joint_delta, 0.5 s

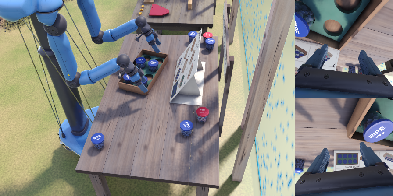R joints -10 -5 122 3 -90 -5, 478 -138 108, 44 12 -89, -26 97 0, 81. L joints 4 -1 118 0 -90 0, 511 248 109, 45 3 -89, -8 100 0, 82. Torso joints 696. Base. Camera 776 -1404 1304, -16 69 -71, 99 15 -7

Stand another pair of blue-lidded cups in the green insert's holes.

R646622357566526367503 L588624344521548452499 B500500500
